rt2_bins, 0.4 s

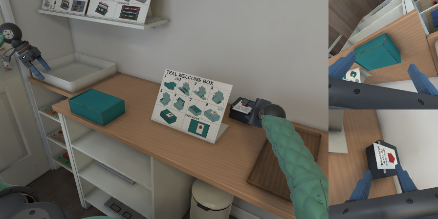R 964 -452 112, 77 46 -44, 52 -8 85, 50. L 623 444 226, 28 -37 -89, 77 64 -2, 110. Base. Camera -24 -576 661, 75 43 -51, 50 -87 1

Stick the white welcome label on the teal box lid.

0 142 139 120 128 128 129 140 127 128 129 128 128 128 0 128 128 128
